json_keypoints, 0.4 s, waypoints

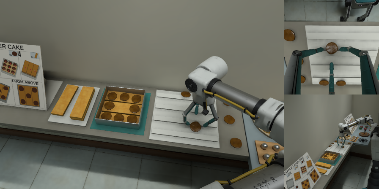R 530 -372 835, -1 0 -100, 53 84 -1, 66, tips 0 -39 200, 34 19 199, -34 19 199. Base. Camera 8 -210 1610, 64 9 -77, 11 -99 -2
{"arm": {"points": [530.9, -371.6, 955.4, 507.0, -408.3, 835.8, 552.8, -336.0, 835.1], "thumb": [0.0, -39.4, 199.6], "index": [34.2, 19.3, 199.5], "middle": [-33.7, 19.5, 199.5]}, "base": [0.0, 0.0, 0.000]}

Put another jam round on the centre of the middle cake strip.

{"arm": {"points": [530.7, -372.3, 938.5, 509.4, -405.2, 818.8, 550.5, -340.2, 818.3], "thumb": [0.0, -35.4, 198.6], "index": [29.1, 16.3, 198.5], "middle": [-28.7, 16.5, 198.5]}, "base": [0.0, 0.3, 0.000]}
